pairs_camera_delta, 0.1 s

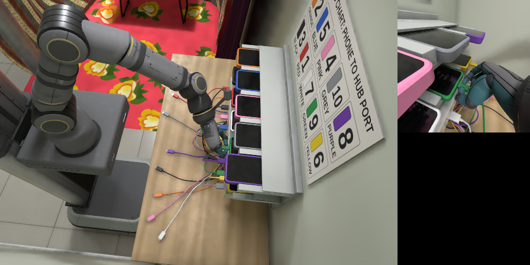R 85 50 744, 55 46 70, -12 87 -48, 2, tips 15 28 89, 15 48 91, 5 37 52. Base. Camera 832, 4 -46 -89

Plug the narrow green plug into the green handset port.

position x=+0 y=+0 z=-1 rotation rx=+0.0 ry=-0.1 rz=+0.0 grip=-1 thumb thumb_x=+2 thumb_y=+6 thumb_z=-3 index index_x=+1 index_y=-6 index_z=-3 middle middle_x=+0 middle_y=+0 middle_z=+0 | base forward=+0 left=+0 turn_left=+0.0
